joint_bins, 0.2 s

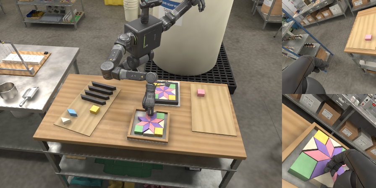R joints 83 61 -75 93 47 -89 83, 557 -437 65, 2 0 -100, 60 -80 1, 25, tips 15 27 124, 24 66 125, 6 67 125, -10 42 58, -22 41 52. L joints 163 62 -86 107 115 -115 51, 266 289 451, 0 0 -100, -100 0 0, 96, tips 15 12 123, 21 -106 124, 4 -106 125, -13 -107 122, -28 -104 102. Torso joints 241. Base. Camera 1205 -1106 1100, -54 49 -69, 67 74 -1

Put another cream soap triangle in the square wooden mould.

128 128 128 128 128 128 128 70 128 125 128 128 130 128 128 130 128 128 128 128 128 128 128 128 128 128 128 128 128 128 255 128 128 128 128 128 128 128 128 128 128 128 128 128 128 128 128 128 128 128
